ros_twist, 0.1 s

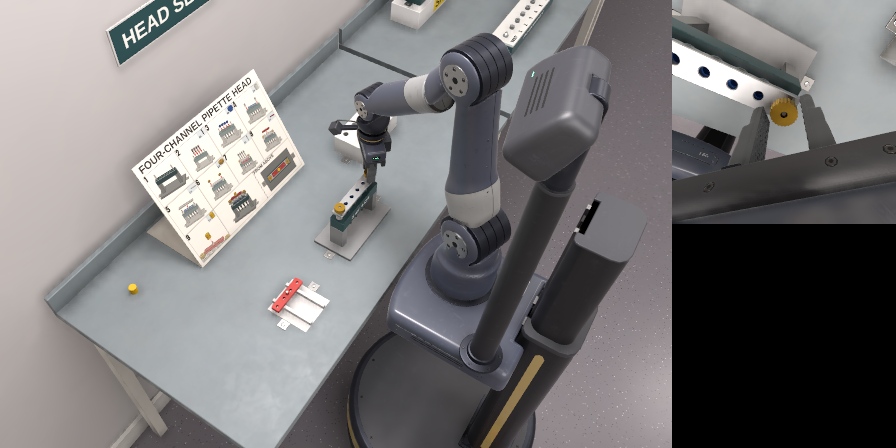R 374 -103 148, 0 -1 -100, 68 -73 1, 34. Base. Camera -111 793 1262, 33 -51 -79, -84 -55 1

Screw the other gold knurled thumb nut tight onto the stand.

twist: {linear: {x: 0.000, y: 0.000, z: 0.000}, angular: {x: 0.01, y: 0.02, z: 2.14}}
gripper: {position: 0.034}
cmd_vel: {linear: {x: 0.000, y: 0.000}, angular: {z: 0.00}}
